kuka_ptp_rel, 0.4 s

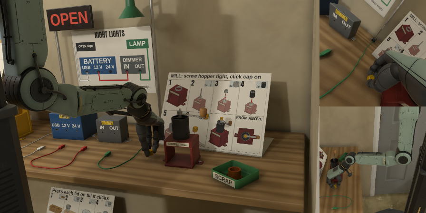R joints 1 -11 92 15 -46 -24, 480 52 36, 0 0 -100, 96 29 0, 13, tips 21 38 149, 31 70 150, 8 70 150, -13 49 74. Torso joints 830. Camera -367 -731 494, 74 63 -25, 63 -77 -8

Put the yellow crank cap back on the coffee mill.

PTP_REL {A1 4.97, A2 -0.25, A3 12.89, A4 0.94, A5 -13.51, A6 -1.90}
GRIP(0.3)
SET_thumb({thumb_x 0.6, thumb_y 2.7, thumb_z -0.9})
SET_index({index_x -0.5, index_y -2.3, index_z -0.6})
SET_middle({middle_x -0.7, middle_y -1.7, middle_z -0.7})
SET_ring({ring_x 0.0, ring_y 1.2, ring_z -4.7})
